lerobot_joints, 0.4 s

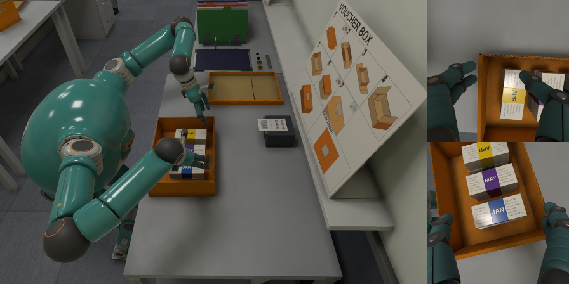R joints 112 104 -59 128 -49 65 -117, 404 -176 135, 6 57 -82, 98 -19 -6, 126, tips 0 -79 143, 12 77 145, -12 77 145. L joints 142 61 -78 121 -84 90 3, 464 67 132, 34 0 -94, 1 -100 0, 66, tips 0 42 145, 12 -41 146, -12 -41 146. Torso joints 303. Base. Camera 516 -806 871, -2 70 -72, 100 1 -1
{"right_j1.pos": 112.0, "right_j2.pos": 104.5, "right_j3.pos": -59.0, "right_j4.pos": 128.5, "right_j5.pos": -48.9, "right_j6.pos": 65.3, "right_j7.pos": -117.4, "right_grip.pos": 100, "right_thumb_x.pos": 0.0, "right_thumb_y.pos": -79.1, "right_thumb_z.pos": 143.4, "right_index_x.pos": 11.5, "right_index_y.pos": 76.8, "right_index_z.pos": 145.3, "right_middle_x.pos": -11.5, "right_middle_y.pos": 76.9, "right_middle_z.pos": 145.2, "left_j1.pos": 141.7, "left_j2.pos": 60.7, "left_j3.pos": -77.9, "left_j4.pos": 121.3, "left_j5.pos": -83.7, "left_j6.pos": 90.0, "left_j7.pos": 2.7, "left_grip.pos": 52, "left_thumb_x.pos": 0.0, "left_thumb_y.pos": 42.3, "left_thumb_z.pos": 144.9, "left_index_x.pos": 11.5, "left_index_y.pos": -40.9, "left_index_z.pos": 146.3, "left_middle_x.pos": -11.5, "left_middle_y.pos": -41.0, "left_middle_z.pos": 146.4, "t1.pos": 303.3, "forward.pos": 0.0, "left.pos": 0.0, "turn_left.pos": 0.0}

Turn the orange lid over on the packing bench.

{"right_j1.pos": 114.9, "right_j2.pos": 108.6, "right_j3.pos": -55.8, "right_j4.pos": 131.9, "right_j5.pos": -53.5, "right_j6.pos": 70.1, "right_j7.pos": -84.0, "right_grip.pos": 100, "right_thumb_x.pos": 0.0, "right_thumb_y.pos": -79.2, "right_thumb_z.pos": 143.3, "right_index_x.pos": 11.5, "right_index_y.pos": 76.6, "right_index_z.pos": 145.2, "right_middle_x.pos": -11.5, "right_middle_y.pos": 77.0, "right_middle_z.pos": 145.1, "left_j1.pos": 135.4, "left_j2.pos": 71.8, "left_j3.pos": -77.9, "left_j4.pos": 110.9, "left_j5.pos": -84.4, "left_j6.pos": 89.3, "left_j7.pos": -19.7, "left_grip.pos": 53, "left_thumb_x.pos": 0.0, "left_thumb_y.pos": 42.6, "left_thumb_z.pos": 144.9, "left_index_x.pos": 11.5, "left_index_y.pos": -41.8, "left_index_z.pos": 146.3, "left_middle_x.pos": -11.5, "left_middle_y.pos": -41.0, "left_middle_z.pos": 146.4, "t1.pos": 304.0, "forward.pos": -0.2, "left.pos": -0.2, "turn_left.pos": 0.0}
